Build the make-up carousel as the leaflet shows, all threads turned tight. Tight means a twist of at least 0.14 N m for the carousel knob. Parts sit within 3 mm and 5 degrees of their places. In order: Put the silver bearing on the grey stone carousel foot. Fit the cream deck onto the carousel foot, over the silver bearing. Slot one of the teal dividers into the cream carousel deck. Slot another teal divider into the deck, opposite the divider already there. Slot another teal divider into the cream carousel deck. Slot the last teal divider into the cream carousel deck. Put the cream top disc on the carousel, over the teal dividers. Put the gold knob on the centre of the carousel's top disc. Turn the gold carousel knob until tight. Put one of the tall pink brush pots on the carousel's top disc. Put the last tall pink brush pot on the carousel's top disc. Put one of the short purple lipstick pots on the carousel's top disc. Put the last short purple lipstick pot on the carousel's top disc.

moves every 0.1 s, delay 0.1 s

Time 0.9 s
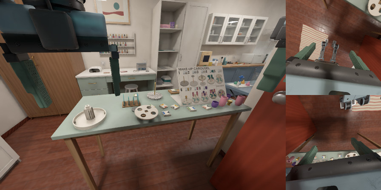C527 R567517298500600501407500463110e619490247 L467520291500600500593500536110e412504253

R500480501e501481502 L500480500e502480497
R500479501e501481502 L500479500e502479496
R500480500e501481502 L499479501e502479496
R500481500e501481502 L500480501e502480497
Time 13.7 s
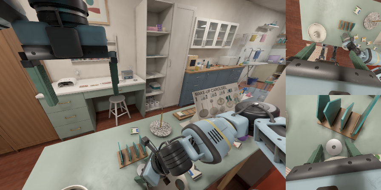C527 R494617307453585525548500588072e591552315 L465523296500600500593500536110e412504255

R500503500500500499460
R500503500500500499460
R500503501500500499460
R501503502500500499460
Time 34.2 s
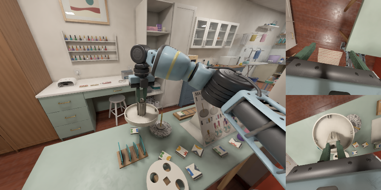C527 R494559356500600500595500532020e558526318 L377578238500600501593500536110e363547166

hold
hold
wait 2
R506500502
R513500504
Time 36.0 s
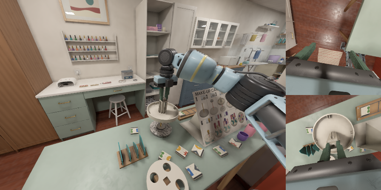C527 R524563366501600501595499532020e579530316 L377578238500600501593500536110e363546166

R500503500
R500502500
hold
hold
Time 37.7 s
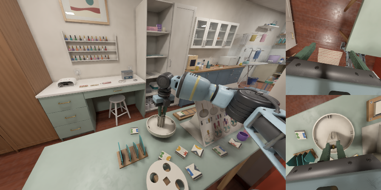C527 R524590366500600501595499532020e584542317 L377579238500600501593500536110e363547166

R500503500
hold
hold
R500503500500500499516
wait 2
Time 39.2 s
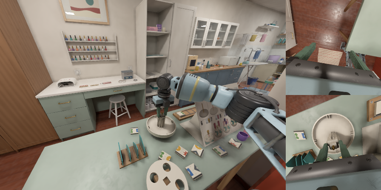C527 R524590366501600501595499532036e584543317 L377579238500600501593500536110e363547166

R499476499
R497473496500500500484
R490481489
R482494480500498500500e497494501
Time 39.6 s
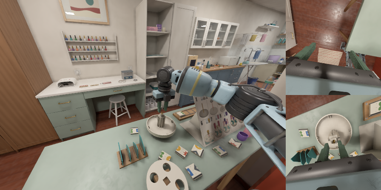C527 R523580365501600501595499532022e583539317 L377579238500600501593500536110e363547166

R473508469499497500500e496500501
R465516461499497500500e491504503
R462521456499497500500e488508504
R461521455500497501500e483508505
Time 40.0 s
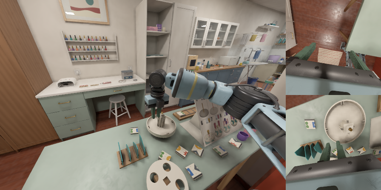C527 R511584351501600501593499536020e581538318 L377578238500600501593500536110e363546166

R464520459500497501500e481508505
R469516465499497500500e481505504
R479512475499498500500e484504503
R488505486e493501501
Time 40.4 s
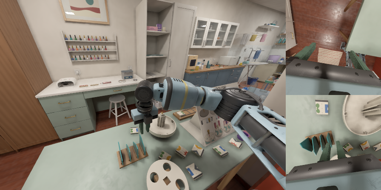C527 R497591334501600500592499540020e573541320 L377578238500600501593500537110e363547166

R495503494
R497501497500499500500
hold
L500500500
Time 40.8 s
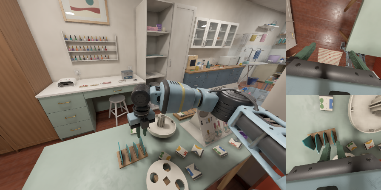C527 R494593331500600500591500540020e570542320 L377578238500600501593500536110e363547166

hold
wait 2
R501507500
R501514499
R501522499
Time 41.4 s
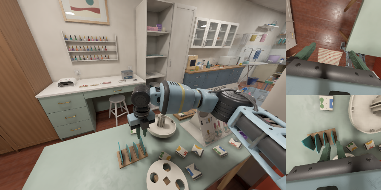C527 R494595331500600500591500540020e571542320 L377578238500600501593500536110e363547166

R501525499
R501521500
R500513500
R500506500
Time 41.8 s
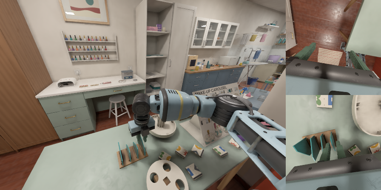C527 R494604331500600500591500540020e571547320 L377578238500600501593500536110e363547166

R500504499
R500502500
hold
R500499500500500500480
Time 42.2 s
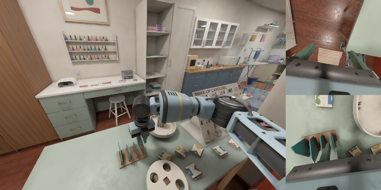C527 R494605331500600500591500540020e571549320 L377578238500600501593500536110e363547166

hold
hold
hold
hold
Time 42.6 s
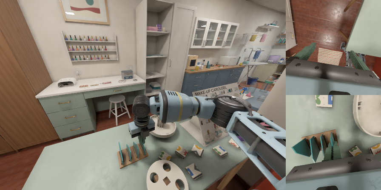C527 R494605331500600500591500540003e571548320 L377578238500600501593500536110e363547166

hold
hold
hold
hold
R500495500
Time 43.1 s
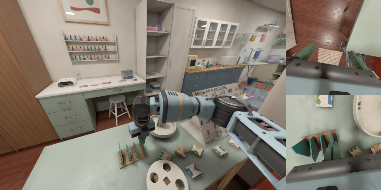C527 R494605331500600500591500540003e571548320 L377578238500600501593500536110e363547166

R500488500
R501477501
R504468503e503483499
R512463509500501500500e510478497
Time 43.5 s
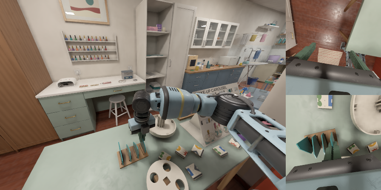C527 R495598331500600500591500540003e571546320 L377578238500600501593500536110e363547166

R520463515499502500500
R530470522499502500500
R539478528500503500500
R543482531500504500500
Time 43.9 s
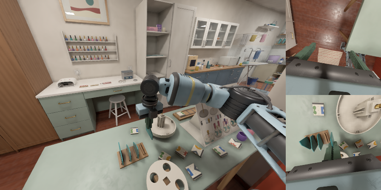C527 R505585339500600500592500538003e577539319 L377579238500600501593500536110e363547166

R544484531500504499500
R539487528500503499500e520495492 Le500501500
R532489524e516494493
R522492516501501500500
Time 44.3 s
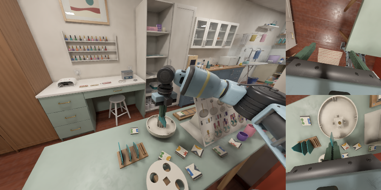C527 R523578351500600499594500533003e588538315 L377579238500600501593500536110e363546166

R512495509
R505498505500501500500
R502499502
R501500501
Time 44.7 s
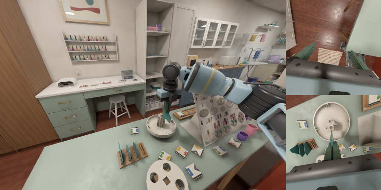C527 R528576355500600500595500532003e591537314 L377578238500600501593500537110e363547166

hold
hold
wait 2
R501505498501500500500
R502509497
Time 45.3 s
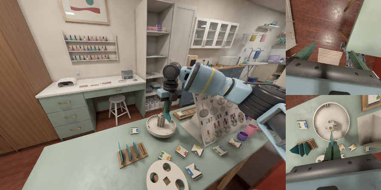C527 R528576355500600500595500532003e591537314 L377578238500600501593500536110e363547166

R502512498
R501513500
R500514500
R499515500
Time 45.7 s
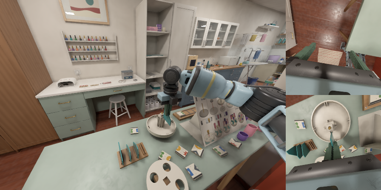C527 R528580355500600501595500532003e593539314 L377578238500600501593500536110e363547166

R500521501
R500526502
R500525502
R499520501
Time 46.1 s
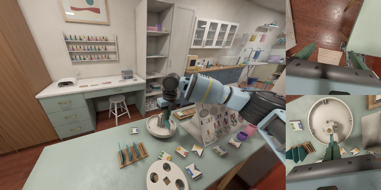C527 R528589355500600501595500532003e593543314 L377578238500600501593500536110e363547166

R499516500501500500500e501504500
R500514500e502502499
R500511500
R500508501
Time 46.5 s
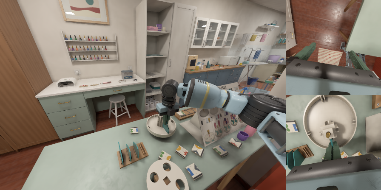C527 R528597355500600501595499532003e594545314 L377578238500600501593500537110e363546166

R500507501
R500504500
hold
hold
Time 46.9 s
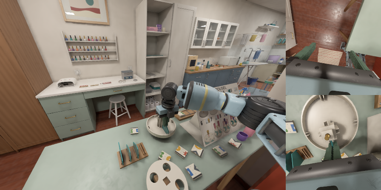C527 R528599355500600501595499532003e594547314 L377579238500600501593500536110e363547166

hold
R500503501499500500513
hold
R500503500500500500500
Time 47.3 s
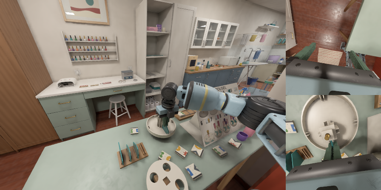C527 R528600355500600501595500532011e594547314 L377579238500600501593500536110e363547166

R500500500
hold
hold
hold
R500493500
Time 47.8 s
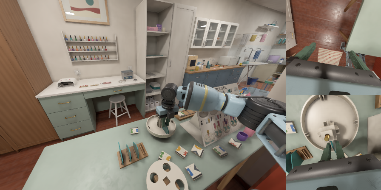C527 R528600355500600501595500532016e594547314 L377579238500600501593500537110e363547166

R500484500
R498475498
R495471496500500500504
R485478489500499500500
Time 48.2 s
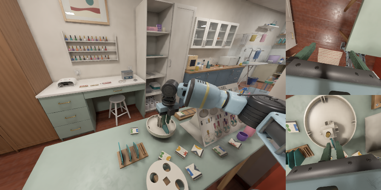C527 R528594355500600501595500532016e593545314 L377579238500600501593500536110e363547166

R474490481e487493505
R462500472499498500500e478494508
R453505465499497500500
R448508463500496500500
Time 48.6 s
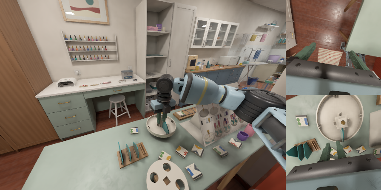C527 R517588347500600501594500534020e588541316 L377578238500600501593500536110e363546166

R448509462500497500500
R452508464499497500500e460501508
R459506469e465498505
R472504479500498500500
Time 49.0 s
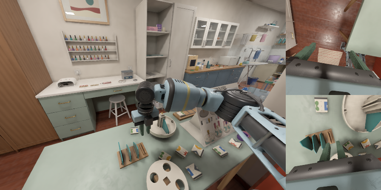C527 R496591331500600500592499538020e572542320 L377578238500600501593500536110e363546166

R484502489
R493502495
R496501497
hold
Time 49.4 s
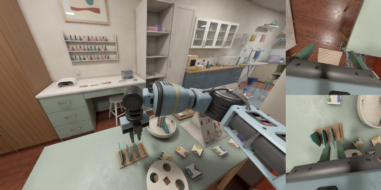C527 R487593325501600500592499540020e564542321 L377578238500600501593500536110e363547166

hold
hold
hold
hold
R501506500
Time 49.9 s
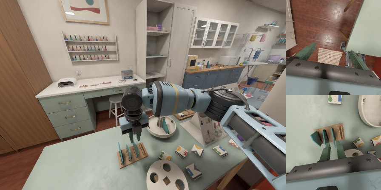C527 R487593325500600500592500540020e564542321 L377578238500600501593500536110e363547166

R502514500
R502522500
R501525500499499501500
R500520500
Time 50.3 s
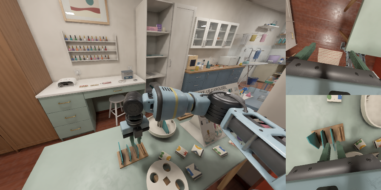C527 R487600325500600500592500540020e565545321 L377578238500600501593500536110e363547166

R500512500500500500500
R500507500
R500505500
hold
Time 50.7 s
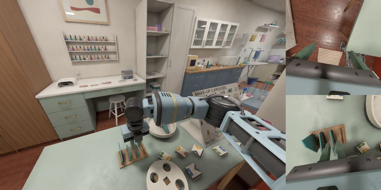C527 R488605325500600500592500540020e565548321 L377578238500600501593500536110e363547166

hold
R500499500500500500480
hold
hold
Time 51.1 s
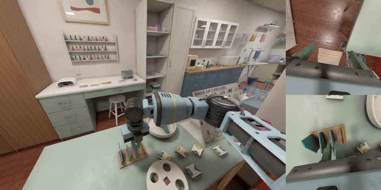C527 R488605325500600500592500540006e565549321 L377578238500600501593500536110e363547166

hold
hold
hold
R500493500
R500484500e500489500
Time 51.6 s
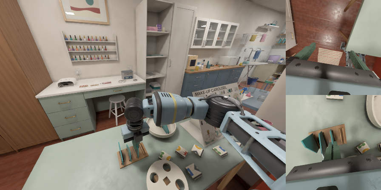C527 R488605325500600500592500540003e565549321 L377578238500600501593500536110e363547166

R500470500e501481499
R501459501
R503451506
R506451510
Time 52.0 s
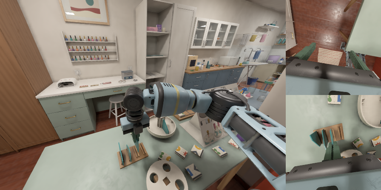C527 R488591326500600500592500540003e565543321 L377579238500600501593500536110e363547166

R510454517500501500500
R514462522e507480496
R519470529500502500500
R522477535500502500500
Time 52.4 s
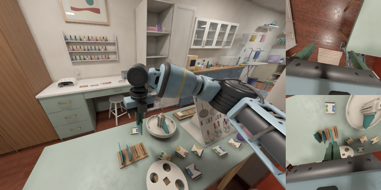C527 R493572333500600500592500539003e567533319 L377579238500600501593500536110e363546166

R526483542500502500500
R530491548500502499500
R533496551500503500500
R534499553500503500500e503499499
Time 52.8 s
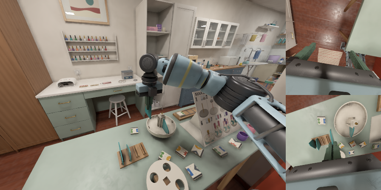C527 R504566352500600499593500536003e571531319 L377578238500600501593500536110e363547166

R533502552501502500500e498498500
R529505547501502499500
R521514535
R513523523501501499500
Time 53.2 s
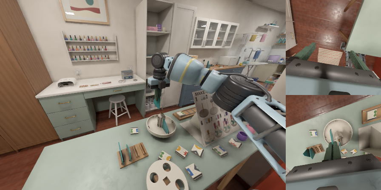C527 R518567373500600499595500533003e570531319 L377578238500600501593500537110e363547166

R506521512
R502515504
R500508501
R500504500
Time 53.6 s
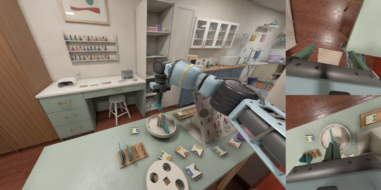C527 R520575377501600499595500532003e569535320 L377578238500600501593500536110e363547166

R500502500
hold
hold
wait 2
R500505500500500501500
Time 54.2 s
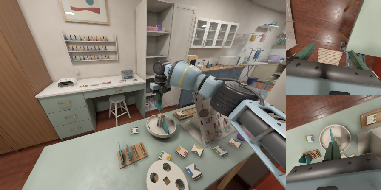C527 R520576377501600500595499532003e569536320 L377578238500600501593500536110e363547166

R501509500
R501512501
R500512501
R500514500501500500500
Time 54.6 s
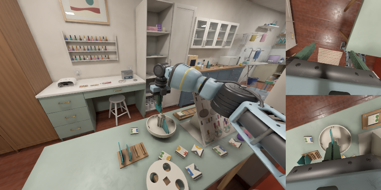C527 R521580377500600500595500532003e570537320 L377578238500600501593500536110e363547166

R500516499
R500521499e505508500
R501525499e504508501
R501524499
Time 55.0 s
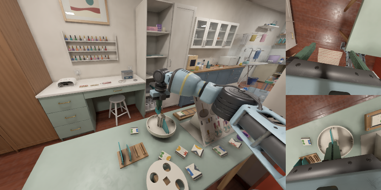C527 R521588377500600500595500532003e572541320 L377578238500600501593500536110e363547166

R500520499
R500515500
R500514500
R500511500
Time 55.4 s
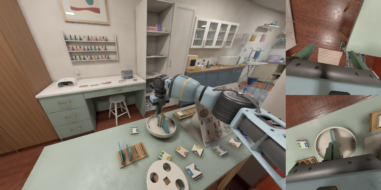C527 R521596377500600500595500532003e573544320 L377578238500600501593500537110e363546166

R500508500
R500505500
R500503500
R500503500
hold
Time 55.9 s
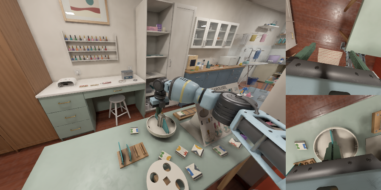C527 R521598377500600500595500532003e574546320 L377578238500600501593500536110e363546166

hold
R500503500500500500513
hold
hold
hold
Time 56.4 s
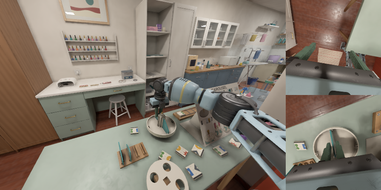C527 R521599377500600500595500532016e574546320 L377578238500600501593500536110e363546166

hold
hold
hold
R500493500
R500485500
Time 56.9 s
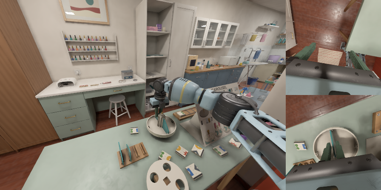C527 R521599377500600500595500532016e574546320 L377578238500600501593500536110e363546166

R498474499
R496469495500499500504
R489473485e501485499
R481483474499499500500
